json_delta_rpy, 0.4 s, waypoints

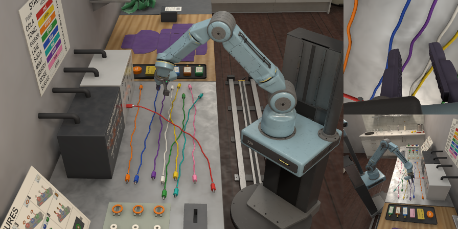R 311 -522 94, -10 -42 -90, -97 22 0, 30. Base. Camera 1356 788 1128, -53 -62 -58, -74 67 -3

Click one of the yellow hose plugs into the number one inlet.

{"arm": {"position": {"x": -69.9, "y": -19.4, "z": -7.2}, "rotation": {"roll": 0.5, "pitch": 0.0, "yaw": -25.1}}, "base": {"forward": -0.1, "left": -0.1, "turn_left": 0.0}}
